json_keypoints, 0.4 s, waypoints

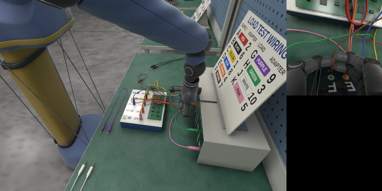R 800 -353 849, 0 15 -99, 11 98 14, 3, tips 0 -15 159, 15 10 161, -15 11 160. Base. Camera 640 -906 1416, -5 76 -65, 100 2 -5
{"arm": {"points": [800.8, -371.0, 968.0, 799.2, -364.6, 847.6, 801.7, -342.3, 850.9], "thumb": [0.0, -14.7, 159.1], "index": [15.2, 10.0, 160.8], "middle": [-15.2, 11.0, 160.4]}, "base": [0.0, 0.0, 0.000]}

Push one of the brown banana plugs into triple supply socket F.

{"arm": {"points": [815.2, -373.9, 967.2, 813.0, -366.1, 847.1, 815.1, -346.4, 850.0], "thumb": [0.0, -2.7, 151.2], "index": [15.2, 1.6, 156.1], "middle": [-15.2, 0.4, 154.4]}}
